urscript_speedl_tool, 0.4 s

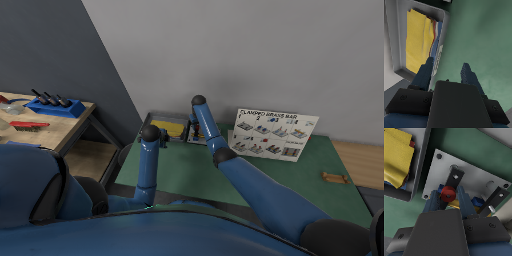R 35 690 501, 0 100 0, 91 0 41, 39. L -155 648 370, 5 93 37, -6 37 -93, 58. Base. Head 9 54. Camera 1621, 0 81 58, 100 0 0

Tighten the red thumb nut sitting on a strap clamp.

speedl(in_tool([0.001, 0.001, -0.001, 0.00, 0.00, -0.17]), a=5) # right
rq_move(254) # right
speedl(in_tool([0.000, 0.000, 0.000, 0.00, 0.00, 0.00]), a=5) # left
rq_move(97) # left
set_base([0.000, 0.000, 0.000])
set_head([0.00, 0.00])
